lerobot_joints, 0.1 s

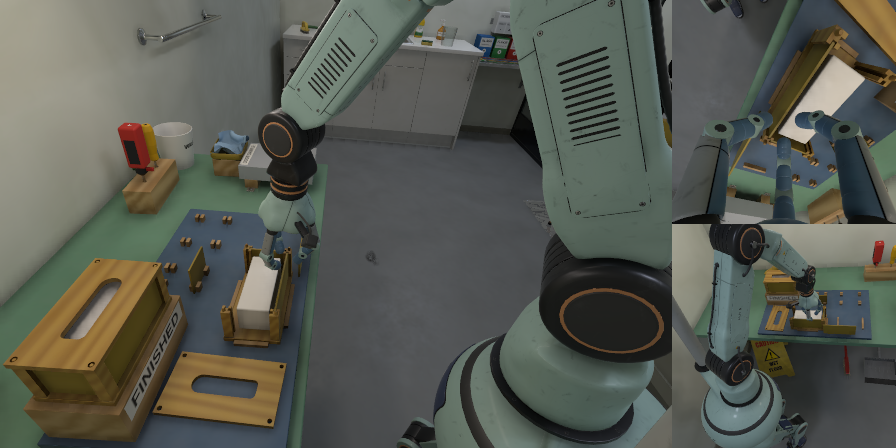R joints -8 17 120 -3 31 -26, 413 57 128, 8 0 -100, 80 59 6, 30, tips 0 -24 147, 20 12 146, -20 11 146. Torso joints 288. Base. Camera 63 403 572, 46 -66 -59, -78 -61 8
{"j1.pos": -8.0, "j2.pos": 17.4, "j3.pos": 120.5, "j4.pos": -3.3, "j5.pos": 30.6, "j6.pos": -25.6, "grip.pos": 21, "thumb_x.pos": 0.0, "thumb_y.pos": -23.5, "thumb_z.pos": 146.7, "index_x.pos": 19.7, "index_y.pos": 11.9, "index_z.pos": 146.4, "middle_x.pos": -19.8, "middle_y.pos": 11.4, "middle_z.pos": 146.3, "t1.pos": 288.1, "forward.pos": 0.0, "left.pos": 0.0, "turn_left.pos": 0.0}

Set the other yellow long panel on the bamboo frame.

{"j1.pos": -2.6, "j2.pos": 16.6, "j3.pos": 120.6, "j4.pos": -2.2, "j5.pos": 26.7, "j6.pos": -31.9, "grip.pos": 22, "thumb_x.pos": 0.0, "thumb_y.pos": -23.7, "thumb_z.pos": 146.6, "index_x.pos": 20.0, "index_y.pos": 12.1, "index_z.pos": 146.4, "middle_x.pos": -19.8, "middle_y.pos": 12.0, "middle_z.pos": 146.4, "t1.pos": 288.0, "forward.pos": -0.1, "left.pos": 0.0, "turn_left.pos": 0.0}
